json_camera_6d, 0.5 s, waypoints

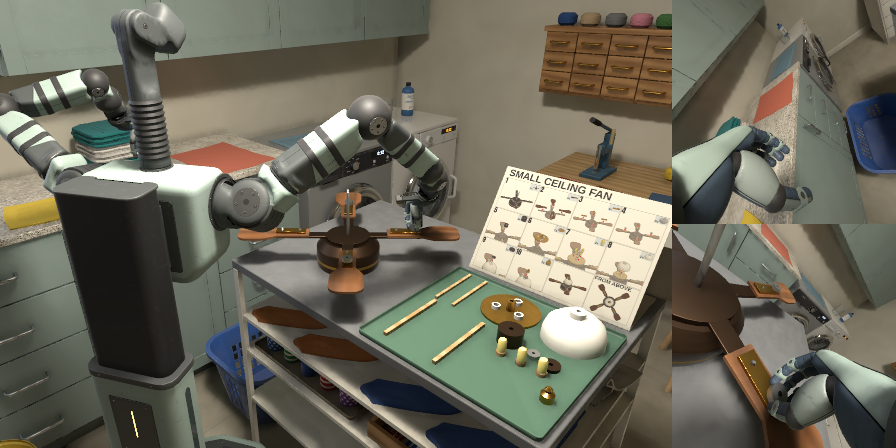R 216 6 1405, 2 91 42, -14 -41 90, 15, tips 7 25 104, 23 50 104, 3 55 106, -11 47 102. L -587 -216 1513, 1 91 42, -12 42 -90, 48, tips 13 -9 104, 17 -70 106, 4 -70 105, -10 -71 103. Base. Camera 712, -1 -91 -42
{"right": {"position": [0.216, 0.006, 1.405], "rotation": [-0.989, 0.075, -0.124, -0.144, -0.409, 0.901], "gripper": 0.015, "thumb": [0.007, 0.025, 0.104], "index": [0.023, 0.050, 0.104], "middle": [0.003, 0.055, 0.106], "ring": [-0.011, 0.047, 0.102]}, "left": {"position": [-0.587, -0.216, 1.513], "rotation": [0.993, 0.038, -0.114, -0.119, 0.420, -0.900], "gripper": 0.048, "thumb": [0.013, -0.009, 0.104], "index": [0.017, -0.070, 0.106], "middle": [0.004, -0.070, 0.105], "ring": [-0.010, -0.071, 0.103]}, "base": [0.000, 0.000, 0.000]}

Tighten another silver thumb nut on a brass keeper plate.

{"right": {"position": [0.216, 0.005, 1.407], "rotation": [-0.989, -0.044, 0.143, 0.149, -0.414, 0.898], "gripper": 0.003, "thumb": [0.022, 0.058, 0.087], "index": [0.017, 0.031, 0.096], "middle": [0.004, 0.040, 0.099], "ring": [-0.011, 0.047, 0.102]}, "left": {"position": [-0.587, -0.216, 1.514], "rotation": [0.994, 0.029, -0.107, -0.109, 0.419, -0.901], "gripper": 0.049, "thumb": [0.013, -0.009, 0.104], "index": [0.018, -0.070, 0.105], "middle": [0.003, -0.070, 0.106], "ring": [-0.010, -0.071, 0.103]}, "base": [0.000, 0.000, 0.000]}
